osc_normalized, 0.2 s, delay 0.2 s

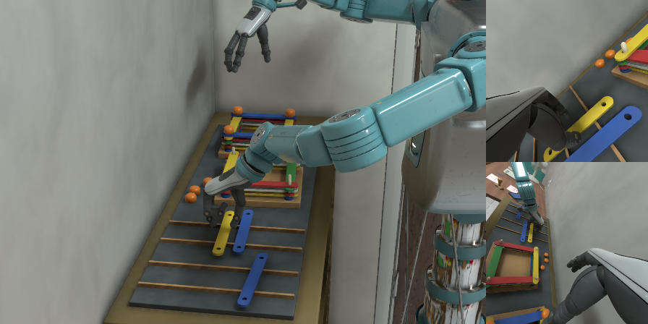R 524 -210 282, 1 0 -100, 64 77 0, 96, tips 15 -12 123, 21 106 124, 4 106 125. L 538 194 48, 0 0 -100, -100 2 0, 16, tips 16 -25 124, 15 -69 125, 6 -44 74. Base. Camera 317 1619 834, 11 -91 -41, -99 -12 -1

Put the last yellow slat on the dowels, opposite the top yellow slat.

[0.000, 0.000, 0.000, 0.000, 0.000, 0.000, -1.00, 0.000, 0.000, 0.000, 0.000, 0.000, 0.000, 0.000, 0.000, 0.000, -0.002, 0.000, -0.049, 0.000, 0.000, 0.000, 0.66, 0.000, 0.000, 0.000, 0.000, 0.000, 0.000, 0.000, 0.000, 0.000, 0.000, 0.000, 0.000]
